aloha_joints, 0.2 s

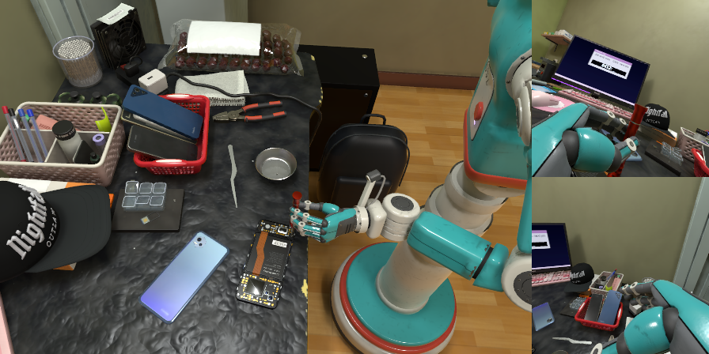R joints 84 44 -37 90 -89 71 -128, 422 -95 344, -5 79 -61, 99 10 5, 63, tips 10 -8 81, 14 69 82, 3 70 83, -8 70 80, -19 69 68. L joints -18 34 -13 116 100 50 -2, 333 235 93, 97 -21 -9, -23 -93 -28, 6, tips 13 -26 81, 13 -43 84, 2 -41 84, -8 -38 80, -14 -26 40. Torso joints 298. Camera 300 585 632, 15 -59 -80, -96 -27 2
[-0.316, 0.588, -0.227, 2.031, 1.743, 0.864, -0.028, 0.09, 0.013, -0.026, 0.081, 0.013, -0.043, 0.084, 0.002, -0.041, 0.084, -0.008, -0.038, 0.080, -0.014, -0.026, 0.040, 1.464, 0.771, -0.653, 1.576, -1.552, 1.246, -2.239, 1.00, 0.010, -0.008, 0.081, 0.014, 0.069, 0.082, 0.003, 0.070, 0.083, -0.008, 0.070, 0.080, -0.019, 0.069, 0.068, 0.298]

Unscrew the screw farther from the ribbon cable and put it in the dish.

[-0.256, 0.447, -0.253, 2.025, 1.747, 0.982, -0.182, 0.00, 0.011, -0.039, 0.075, 0.013, -0.032, 0.081, 0.003, -0.035, 0.081, -0.008, -0.038, 0.080, -0.014, -0.026, 0.040, 1.464, 0.771, -0.653, 1.576, -1.552, 1.246, -2.239, 1.00, 0.010, -0.008, 0.081, 0.014, 0.069, 0.082, 0.003, 0.070, 0.083, -0.008, 0.070, 0.080, -0.019, 0.069, 0.068, 0.298]
